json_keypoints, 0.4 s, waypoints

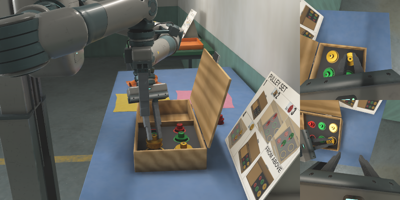R 368 -410 1058, 0 0 -100, 0 -100 0, 75. L 393 -270 900, 12 -46 -88, -97 -25 0, 21. Base. Camera 378 -1276 1379, 0 94 -33, 100 -2 -4
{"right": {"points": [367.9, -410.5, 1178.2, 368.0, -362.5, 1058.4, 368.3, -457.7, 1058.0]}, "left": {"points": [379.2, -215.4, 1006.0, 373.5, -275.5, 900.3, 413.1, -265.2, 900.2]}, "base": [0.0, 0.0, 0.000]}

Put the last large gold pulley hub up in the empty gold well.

{"right": {"points": [367.6, -409.8, 1178.5, 367.8, -361.9, 1058.6, 368.1, -457.1, 1058.4]}, "left": {"points": [379.7, -215.8, 994.8, 377.7, -275.0, 889.2, 409.9, -266.7, 889.1]}, "base": [0.0, 0.1, 0.000]}
